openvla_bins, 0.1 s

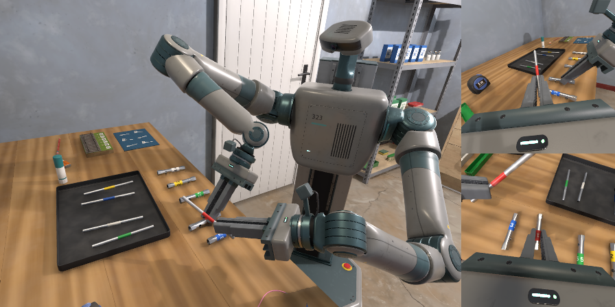R -60 174 769, -50 87 -3, -66 -35 67, 14. L -21 162 629, -89 6 45, 39 -38 84, 7. Camera 509, 4 -90 -43

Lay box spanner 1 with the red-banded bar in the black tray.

128 119 123 128 128 128 0 126 128 129 128 128 128 1
